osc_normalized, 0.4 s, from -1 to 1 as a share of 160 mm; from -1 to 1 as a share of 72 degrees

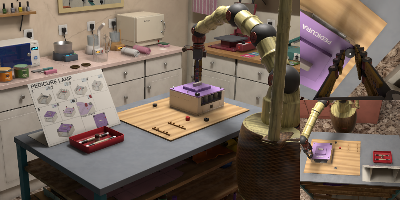R 717 -383 139, 1 -1 -100, 48 -88 1, 25. Base. Camera -692 1731 844, 61 -73 -31, -77 -64 0

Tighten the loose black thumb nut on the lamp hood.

[-0.001, 0.001, 0.000, 0.004, -0.002, -0.271, 0.47, 0.000, 0.000, 0.000]
